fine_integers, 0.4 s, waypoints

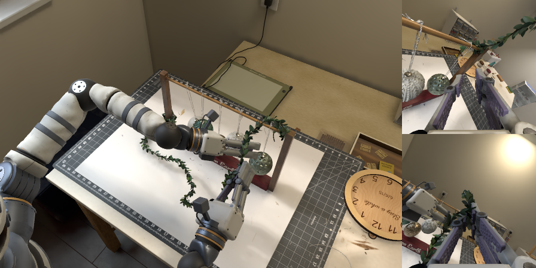R 578 93 358, 63 76 15, 61 -61 50, 6. L 644 217 259, 94 -13 -33, 10 -79 61, 26. Camera 408 -258 975, 13 61 -79, 98 -20 0
57774,9283,35788,-14427,-12208,-21757,618,64352,21725,25882,21463,6141,14506,2631

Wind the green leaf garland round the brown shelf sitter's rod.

58562,12842,36968,-14059,-16550,-22571,0,64324,21751,25876,21463,6143,14497,2631
